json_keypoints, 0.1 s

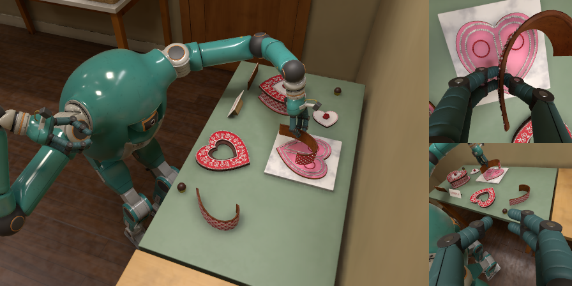R 250 -272 1102, 55 67 -50, 71 -69 -13, 22, tips 0 -20 145, 12 19 147, -12 19 147. L 613 305 911, 27 -3 -96, 9 -99 6, 1, tips 0 10 145, 12 -8 147, -12 -8 146. Base. Camera 1003 -574 1838, -46 51 -73, 76 65 -2
{"right": {"points": [184.1, -352.4, 1161.9, 235.4, -257.6, 1105.0, 265.5, -286.7, 1099.4], "thumb": [0.0, -20.5, 145.2], "index": [11.5, 18.9, 146.9], "middle": [-11.5, 18.9, 146.9]}, "left": {"points": [580.1, 308.6, 1026.0, 613.7, 294.7, 911.1, 611.8, 315.4, 910.0], "thumb": [0.0, 9.6, 145.3], "index": [11.5, -8.2, 146.6], "middle": [-11.5, -8.3, 146.2]}, "base": [0.0, 0.0, 0.000]}

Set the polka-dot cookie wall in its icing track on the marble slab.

{"right": {"points": [184.1, -352.4, 1161.9, 235.3, -257.5, 1105.0, 265.6, -286.8, 1099.4], "thumb": [0.0, -20.4, 145.3], "index": [11.5, 19.3, 147.0], "middle": [-11.5, 19.3, 147.0]}, "left": {"points": [572.5, 312.3, 1017.9, 608.6, 306.3, 903.2, 602.0, 325.1, 901.9], "thumb": [0.0, -0.1, 141.2], "index": [11.5, -0.2, 142.6], "middle": [-11.5, -2.3, 144.3]}, "base": [0.2, 0.0, 0.000]}
